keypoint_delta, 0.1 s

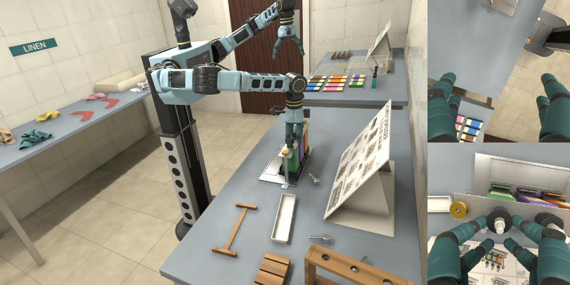R 230 518 929, -2 100 0, 36 1 93, 28, tips 19 -21 131, 19 24 131, -19 15 130, -19 -14 129. L 315 285 1353, 0 100 0, -99 0 15, 112, tips 19 66 131, 19 -67 131, -19 -66 131, -19 66 131. Base. Camera 686, -8 46 89, 99 17 0

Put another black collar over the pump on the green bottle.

R495500492494501523508501480t500501500i500498500r500500500 L500500500505500499496499501t500500500i500500500m500500500r500499500
